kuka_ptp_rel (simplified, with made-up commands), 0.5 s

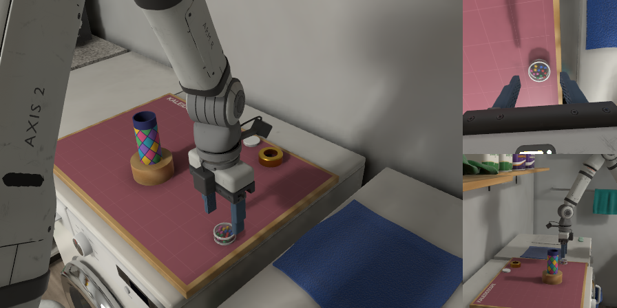R joints -25 29 123 -1 28 25, 456 181 72, 0 0 -100, 0 -100 0, 62. Torso joints 550. Base. Camera 115 -247 574, 54 63 -56, 74 -67 -4

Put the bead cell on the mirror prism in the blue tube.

PTP_REL {A1 0.08, A2 1.92, A3 0.00, A4 0.03, A5 -1.91, A6 -0.07}
GRIP(57.3)
